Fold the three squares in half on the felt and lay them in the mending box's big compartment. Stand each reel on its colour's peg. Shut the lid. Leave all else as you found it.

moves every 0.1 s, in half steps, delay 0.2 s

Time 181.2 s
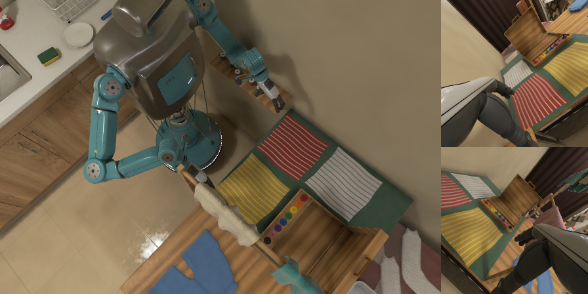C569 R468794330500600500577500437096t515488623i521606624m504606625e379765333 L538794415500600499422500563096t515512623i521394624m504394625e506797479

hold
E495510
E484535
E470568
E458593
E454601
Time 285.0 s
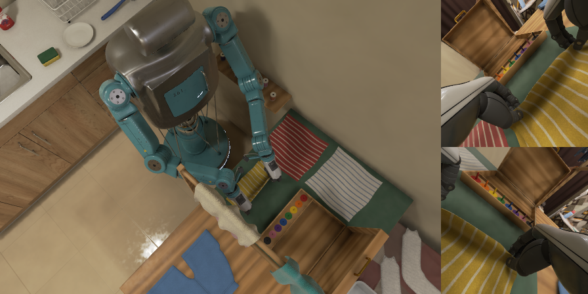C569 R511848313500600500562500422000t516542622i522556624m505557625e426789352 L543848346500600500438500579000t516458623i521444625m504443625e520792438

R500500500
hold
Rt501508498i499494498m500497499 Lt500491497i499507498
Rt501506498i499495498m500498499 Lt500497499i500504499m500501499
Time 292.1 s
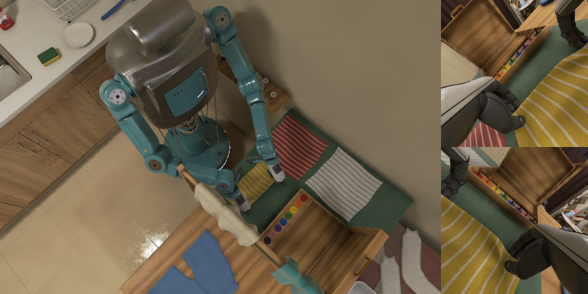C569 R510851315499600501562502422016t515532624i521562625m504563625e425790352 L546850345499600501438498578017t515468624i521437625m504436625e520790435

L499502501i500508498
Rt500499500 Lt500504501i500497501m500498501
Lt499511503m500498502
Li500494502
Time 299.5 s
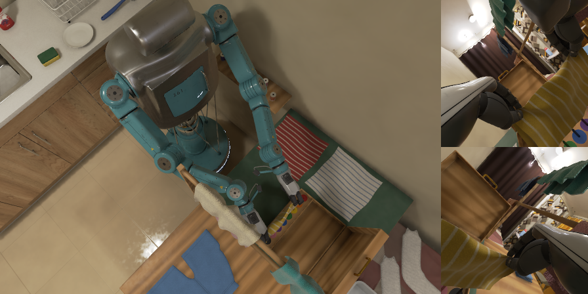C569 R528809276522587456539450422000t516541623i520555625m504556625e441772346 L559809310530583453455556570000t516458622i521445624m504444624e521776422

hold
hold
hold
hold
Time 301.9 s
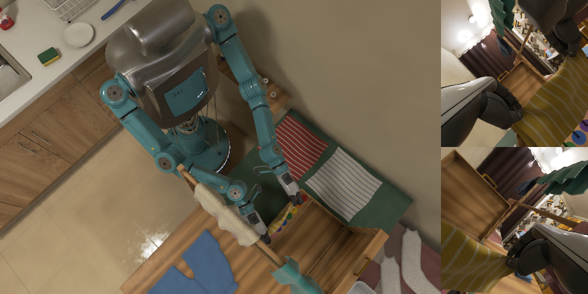C569 R528809276522587456539450422000t516541623i520555625m504556625e442774348 L559809311530583453456556570000t516458622i521445624m504444624e522777422

Re511510523
Re513508522
hold
hold
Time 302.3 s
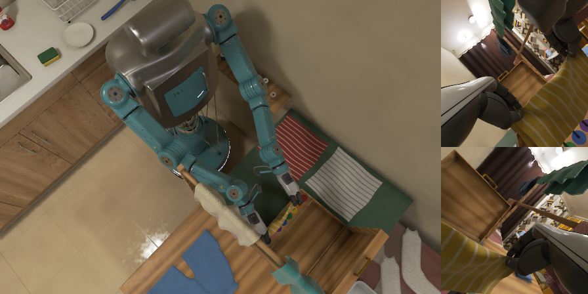C569 R528809276522587456539450423000t516541623i521555625m504556625e444776353 L559809311530583453456556570000t516458622i521445624m504444624e522777422

hold
hold
hold
B504508499
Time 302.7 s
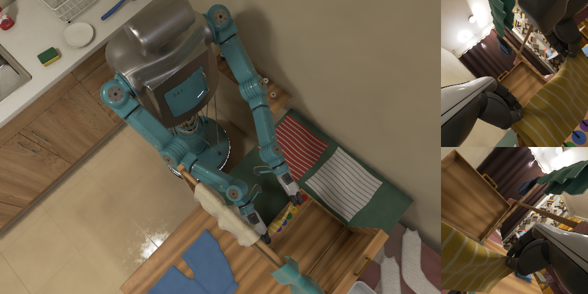C569 R528809276522587455539450423000t516541623i521555625m504556625e444776353 L559809311530583453456556570000t516458622i521445624m504444624e522777422

B511520497
L507502501 B517532495
B519536495
B517531496
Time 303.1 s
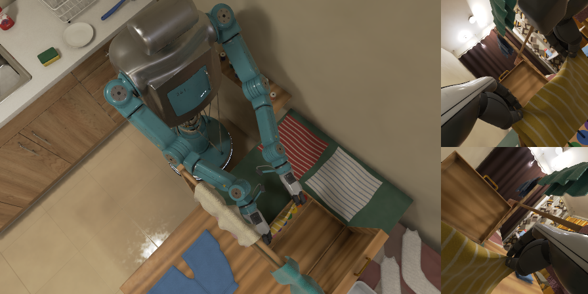C569 R535809277522587455538450422000t516541623i521555625m504556625e452776355 L567809311530583453456556571000t516458622i521445624m504444624e530776423

B510518497
hold
hold
hold
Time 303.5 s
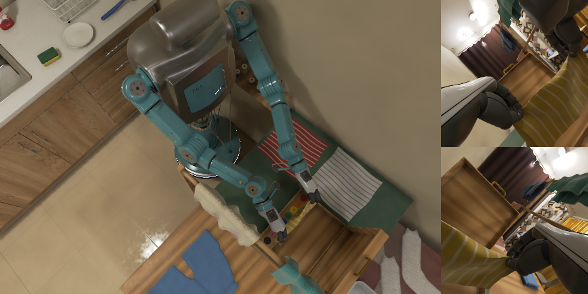C569 R544809278521587455538450422000t516541623i521555625m504556625e462776358 L576809313529583453457556571000t516458622i521445624m504444624e540776425

hold
hold
hold
R497500500
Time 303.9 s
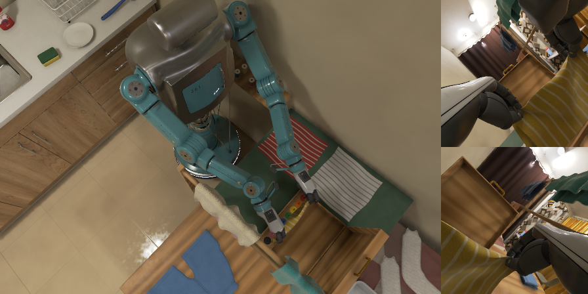C569 R543809278521587455538450422000t516541623i521555625m504556625e461776357 L575809312529583453457556571000t516458622i521445624m504444624e539776424

hold
hold
hold
hold
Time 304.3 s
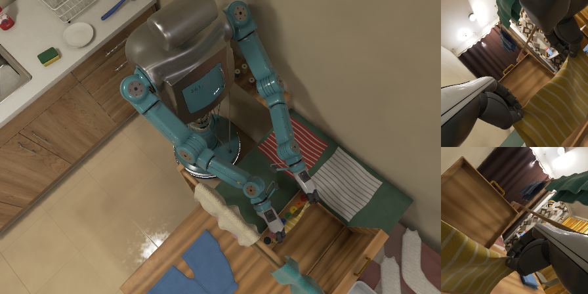C569 R543809278521587455538450422000t516541623i521555625m504556625e461776357 L575809312529583453457556571000t516458622i521445624m504444624e540776424

hold
hold
hold
hold
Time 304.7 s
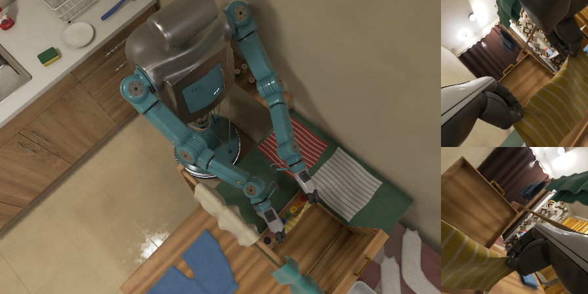C569 R543809278521587455538450422000t516541623i521555625m504556625e461776357 L575809312529583453457556571000t516458622i521445624m504444624e540776424

hold
hold
hold
hold
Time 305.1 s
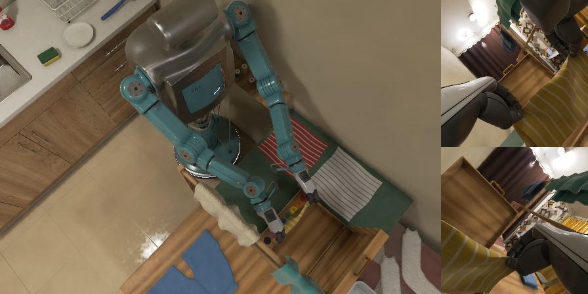C569 R543809278521587455538450422000t516541623i521555625m504556625e461776357 L575809312529583453457556571000t516458622i521445624m504444624e540776424

hold
hold
hold
hold
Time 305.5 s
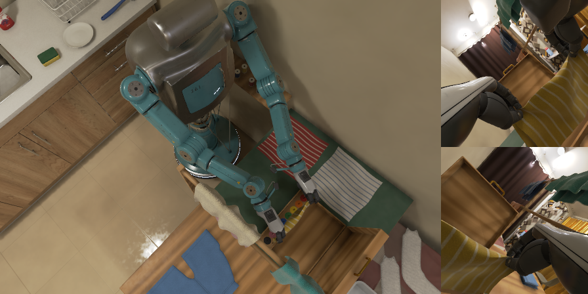C569 R543809278521587455538450422000t516541623i521555625m504556625e461776357 L575809312529583453457556571000t516458622i521445624m504444624e540776424

hold
hold
hold
hold
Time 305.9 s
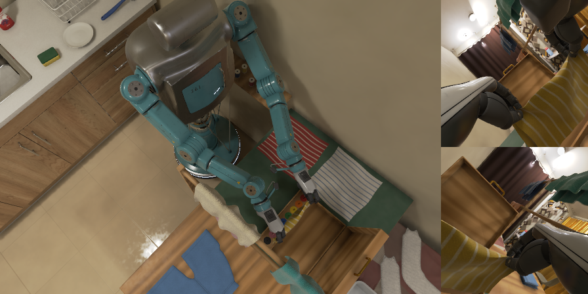C569 R543809278521587455538450422000t516541623i521555625m504556625e461776357 L575809312529583453457556571000t516458622i521445624m504444624e540776424

hold
hold
B505500500
B516502500
B531504500
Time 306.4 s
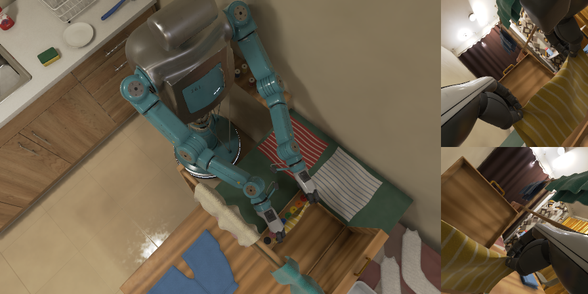C569 R543809278521587455538450422000t516541623i521555625m504556625e461776357 L575809312529583453457556571000t516458622i521445624m504444624e540776424

B545506501
B553507501
B554508501
B550507500
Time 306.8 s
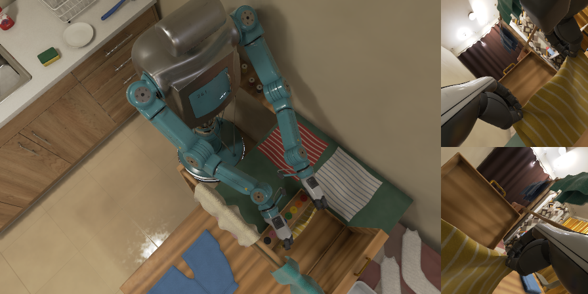C569 R557809266522587455538450422000t516541623i521555625m504556625e475776345 L590809300529583453457556571000t516458622i521445624m504444624e553776412

B541506500
B528504500
B513501500
hold
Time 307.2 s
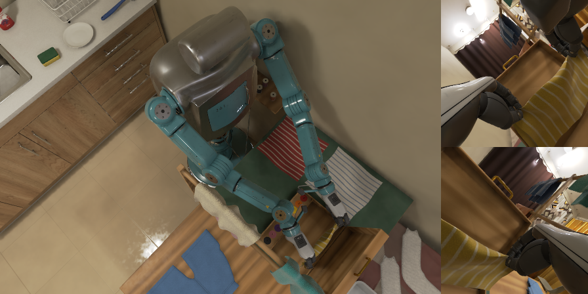C569 R571809254521587455538450422000t516541623i521555625m504556625e489776332 L603809288529583453457555571000t516458622i521445624m504444624e568776400

hold
hold
hold
hold
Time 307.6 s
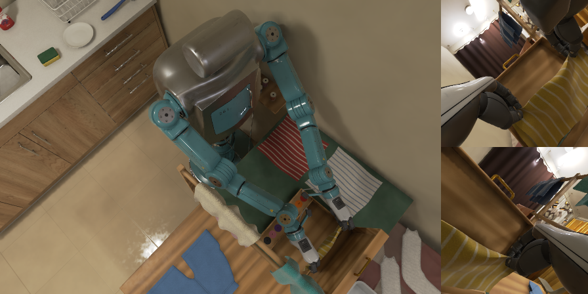C569 R571808253522587455538450422000t516541623i521555625m504556625e489776332 L604809288529583453457556571000t516458622i521445624m504444624e568776399

hold
hold
R500504500 L500504500e496508499
R500518500e505520507 L500518500e481530497
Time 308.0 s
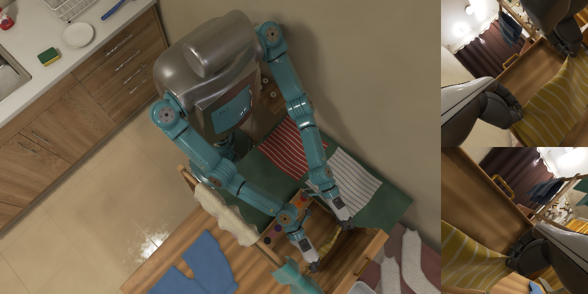C569 R572809253522587455538450422000t516541623i521555625m504556625e489776332 L604809287529583453457556571000t516458622i521445624m504444624e568776399

R500534500e508540512 L498534499e471554493
R502542501e511554512 L498542499e470564492
R501536498e509554511 L501536498e474562493
R500520500e508538512 L502520501e475544492
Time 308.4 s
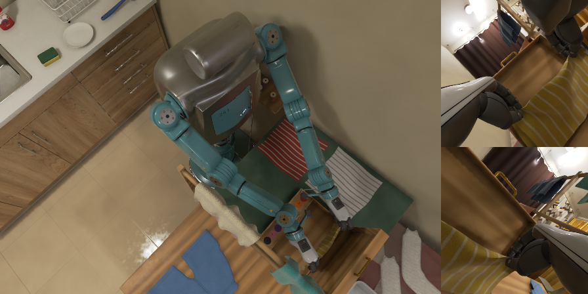C569 R572815253521587455538450422000t516541623i521555625m504556625e491784334 L604815287529583453457555571000t516458622i521445624m504444624e563786398

Re506516508 L499506502e478520494
R500496500
L500500500
hold
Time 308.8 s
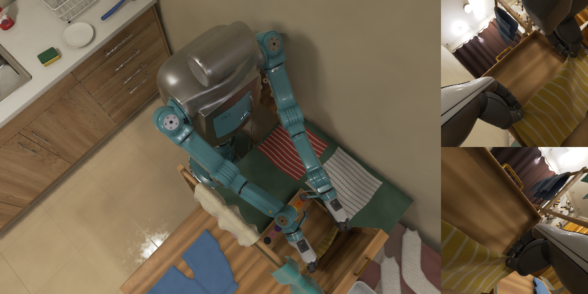C569 R572817253522587455538450422000t516541623i521555625m504556625e492789336 L604817287529583453457556571000t516458622i521445624m504444624e559791397

hold
hold
hold
hold
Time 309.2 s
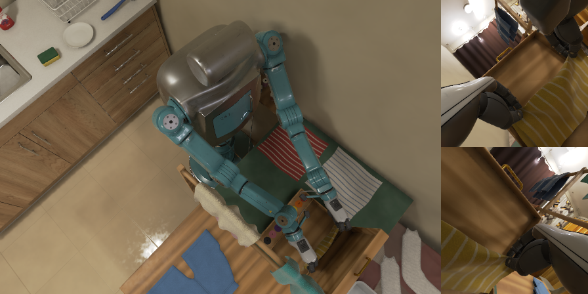C569 R572817253522587455538450422000t516541623i521555625m504556625e492788335 L604818287529583453457556571000t516458622i521445624m504444624e559791397

hold
hold
R503500497 L501502496
R504502493498498499500 L504502493500498500500
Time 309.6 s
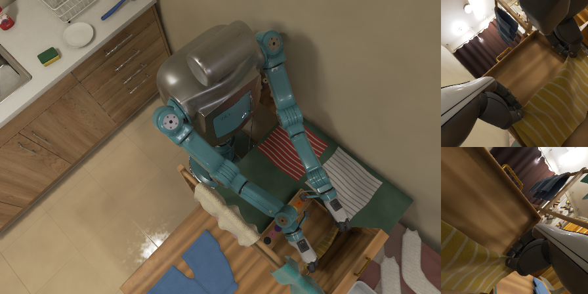C569 R572818253522587455538450422000t516541623i521555625m504556625e492788335 L604818287529583453457556571000t516458622i521445624m504444624e559791397

R504504493498496499500e493494486 L504502490e504486490
R501506493e492496485 L501502493500496500500e507488492
R501506496498498499500e492498488 L501504496e504492495
R501508498498496499500e492502493 L500508497500498500500e501496496
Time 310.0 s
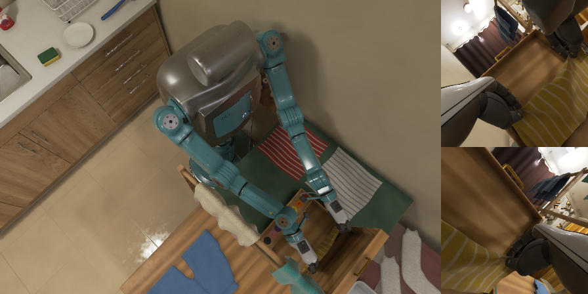C569 R572818251523586455539449423000t516541623i521555625m504556625e491787333 L604818286530583454455555570000t516458622i521445624m504444624e560789395

R499514502500498500500e494502495 L497512500e501496498
R495520503503500503500e494502495 L497518503502498501500e504500501
R493524505504500501500e491504492 L495526506503498503500e507502504
R492528506506500502500e488506492 L493528508505500504500e509502505
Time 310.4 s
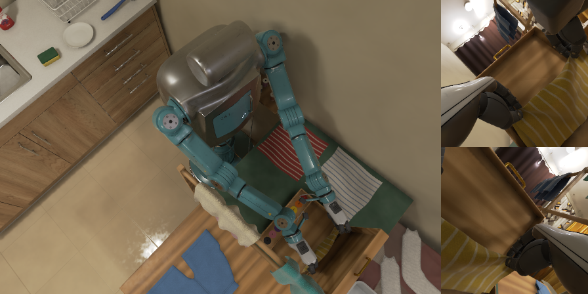C569 R572821252523586455540449423000t516541623i521555625m504556625e490787332 L604821286530583454454555570000t516458622i521445624m504444624e560788395

R491526508509500505500e489502491 L492526509506500505500e509502505
R489524509512500505500e489500488 L489524509509500505500e510500506
R488522511513500506500e489500488 L488524511510500506500e512500508
R485522511515500507500e489500488 L487524512510500506500e512502508
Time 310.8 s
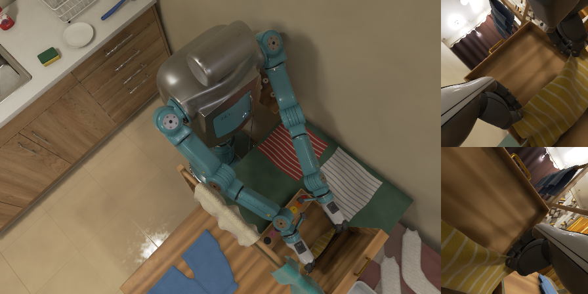C569 R570827254521589460541455420000t516541623i521555625m504556625e487788330 L602827288528586458452550572000t516458622i521445624m504444624e562788396

R485522514515498507500e490502494 L485524514509500508500e512504511
R485522514512498508500e491506498 L484522515509502508500e512504511
R484524515512500508500 L483522517510502506500e514504512
R484522515513500506500 L481522515510500506500e513502509
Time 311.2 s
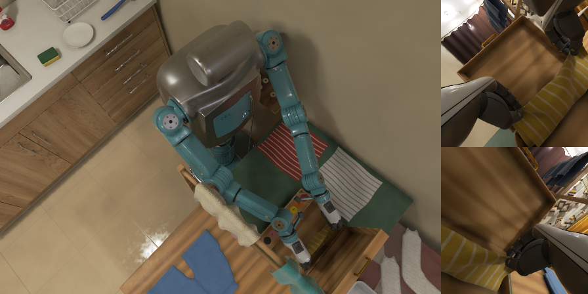C569 R566832257515594470544467417000t516541623i521555625m504556625e485789328 L598832291523591465450542576000t516458622i521445624m504444624e564789398

R483522514515500507500 L484522515510500506500e513500509
R483520514515500507500 L484522515510500506500e512498508
R483520514515500507500 L484520515509500508500e506500505
R484520512515500507500 L484518512509500508500e500502503
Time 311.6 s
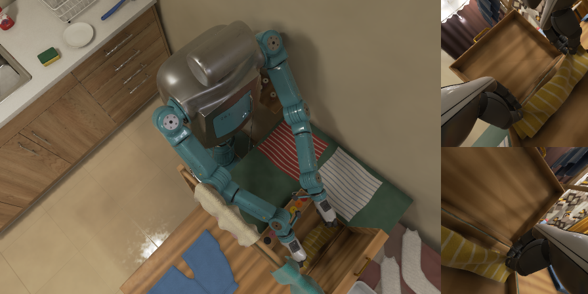C569 R563837260511597479545477414000t516541623i521555625m504556625e483791329 L595837294519594471449535578000t516458622i521445624m504444624e567789400

R484520512515500507500 L484520512512500508500e499502502
R485520514515500507500 L483520514512500508500e499502502
R484520515513500509500 L484518515512500508500
R484518515512500508500 L484518515512500508500
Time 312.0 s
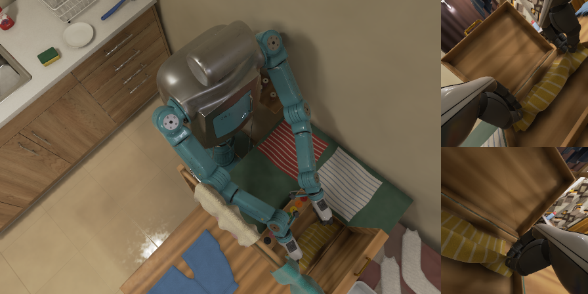C569 R559841264506599490546488412000t516541623i521555625m504556625e483791328 L591841298514597478447526581000t516458622i521445624m504444624e567790400

R483520514515500507500 L483518514510500506500
R483518514515500507500i499491497 L483518514510500506500
R484516512515500507500 L484518515512500508500e503498500
R485516514513500506500 L485516514509500508500e508494499
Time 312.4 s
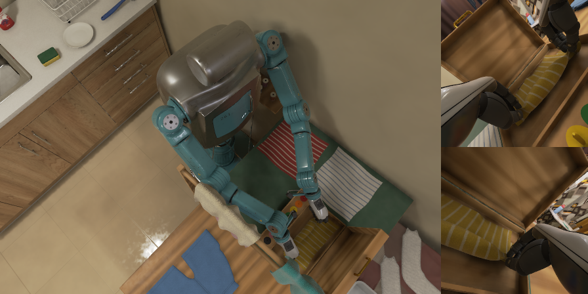C569 R556845267500600500546500411000t516540623i521554625m504556624e483791328 L588845301509599487446516582000t516458622i521445624m504444624e566791400

R491510508507500504500t501513495 L492510509506500505500e507494501
hold
hold
R500500500
